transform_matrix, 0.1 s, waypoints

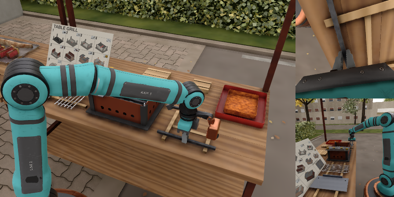R 592 -340 26, 0 0 -100, 97 26 0, 12. Base. Camera -106 -711 796, 62 52 -59, 64 -77 0
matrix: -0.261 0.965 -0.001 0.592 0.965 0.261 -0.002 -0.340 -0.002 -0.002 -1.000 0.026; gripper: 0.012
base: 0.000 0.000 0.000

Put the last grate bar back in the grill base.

matrix: -0.260 0.966 -0.001 0.592 0.966 0.260 0.001 -0.340 0.001 -0.001 -1.000 0.048; gripper: 0.000
